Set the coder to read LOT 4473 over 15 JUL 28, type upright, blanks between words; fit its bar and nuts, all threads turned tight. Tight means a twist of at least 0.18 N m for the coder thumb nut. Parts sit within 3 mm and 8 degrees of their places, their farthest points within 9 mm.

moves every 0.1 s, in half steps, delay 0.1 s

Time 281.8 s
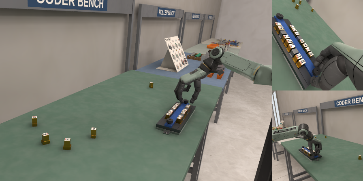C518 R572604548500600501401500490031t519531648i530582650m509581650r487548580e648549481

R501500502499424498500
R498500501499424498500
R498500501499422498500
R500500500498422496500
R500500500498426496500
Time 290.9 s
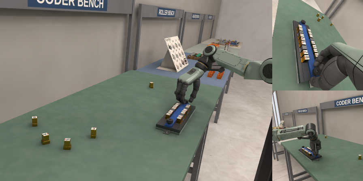C518 R572604548499600501414500450032t519530649i531582650m508581650r487549580e642547492

R500500500499424498500
R500500500499424498500
R498498501499450498500
R500498500499482498500
hold
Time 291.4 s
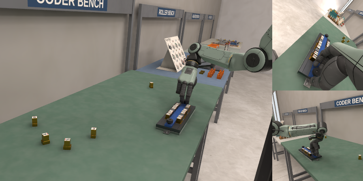C518 R572604549499600500456500410032t519530649i531582650m508581650r487549580e630540507

hold
R500500500
hold
Rt501503500i500497500m500497500
Rt501505500i500495500m500495500
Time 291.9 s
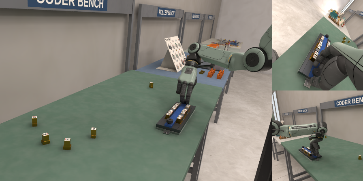C518 R572604549499600500457500410032t519530649i531582650m508581650r487549580e630540508

Rt501505500i500495500m500495500
Rt500505500i500496500m500496500
Rt500503499i499499499m500498499
Rt500508498i499497499m500496498r500500497
Rt501509498i499497499m500495498r500500496
Rt500507498
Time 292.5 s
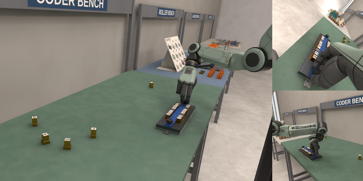C518 R572604549500600500456500410020t520537648i530576649m508576650r487549579e630540508

Rt500508498i500496499m500495498r500500497
Rr500500497
Rt500510498i499495499m500493498r500500497
Rt500509498r500501497
R500498500500510500500i499496499m500494498r500501497
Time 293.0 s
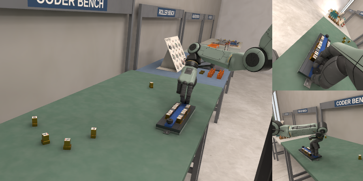C518 R572604549500600500456500410018t520538648i531574649m508576650r487549573e630540508

R502500499500536500500t500507498i500497499m500495498r500501497
R502500499500556500500t500506498m500496498r500501497
R502500499500564500500t501505499i500499500
R500500500500566500500t502505499m499493498r500501498
R501500502503568501500t503506499i500499500r500501499
